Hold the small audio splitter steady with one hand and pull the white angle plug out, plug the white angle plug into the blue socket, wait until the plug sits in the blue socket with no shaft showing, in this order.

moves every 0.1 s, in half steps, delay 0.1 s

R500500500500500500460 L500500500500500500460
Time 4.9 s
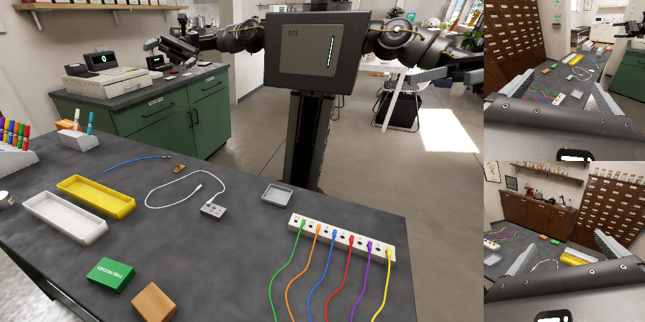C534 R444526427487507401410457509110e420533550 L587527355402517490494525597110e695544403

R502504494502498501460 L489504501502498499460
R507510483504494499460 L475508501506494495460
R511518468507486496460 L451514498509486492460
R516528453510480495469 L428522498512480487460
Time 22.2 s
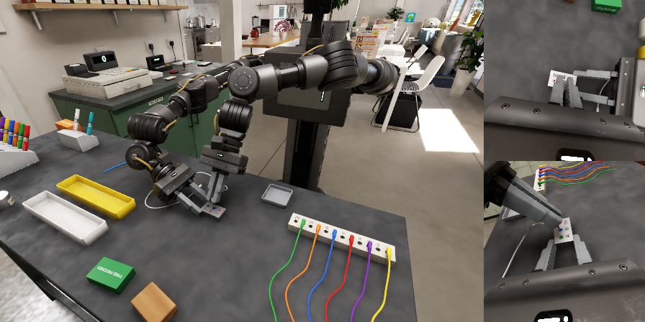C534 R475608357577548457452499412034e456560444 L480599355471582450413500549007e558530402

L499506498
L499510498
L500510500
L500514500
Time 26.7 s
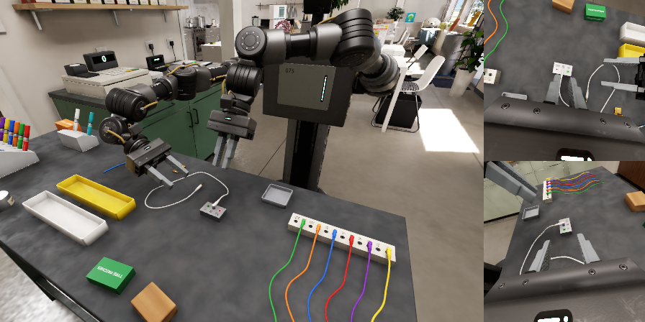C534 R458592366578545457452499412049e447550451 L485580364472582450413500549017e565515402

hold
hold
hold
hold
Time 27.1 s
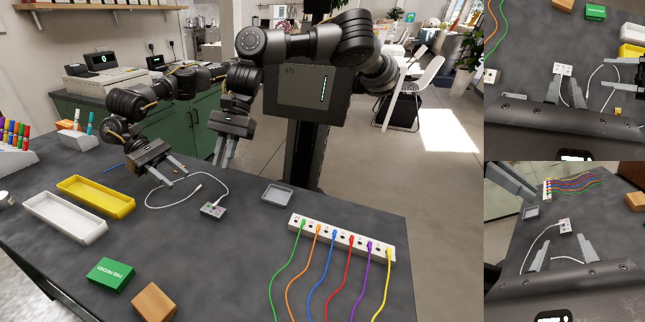C534 R458592366578545457452499412049e447550451 L485580364472582450413500549017e565515402

done
